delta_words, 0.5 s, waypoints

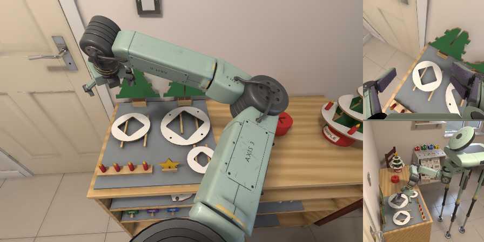R -242 343 496, -31 82 49, 83 -2 56, 116. Base. Head -3 46. Camera 594, 0 72 70, 100 0 0

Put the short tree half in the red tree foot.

R right 31 down 45 away 146 tipaway 7 cw 30 tipleft 4
